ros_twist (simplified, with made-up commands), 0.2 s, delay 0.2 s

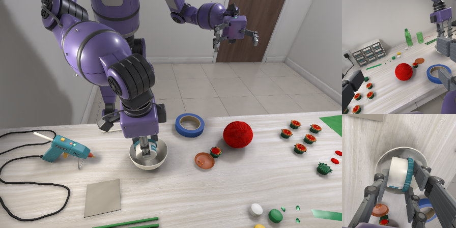R 647 112 94, -16 8 -98, -99 -4 16, 38. L 330 471 271, 95 -27 -16, -29 -95 -11, 128. Camera 1004 114 514, -75 14 -65, 14 99 5

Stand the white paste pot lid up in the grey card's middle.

right_twist: {linear: {x: 0.032, y: -0.030, z: 0.072}, angular: {x: -0.30, y: -0.10, z: 0.60}}
right_gripper: {position: 0.028}
left_twist: {linear: {x: 0.000, y: 0.000, z: 0.000}, angular: {x: 0.00, y: 0.00, z: 0.00}}
left_gripper: {position: 0.128}
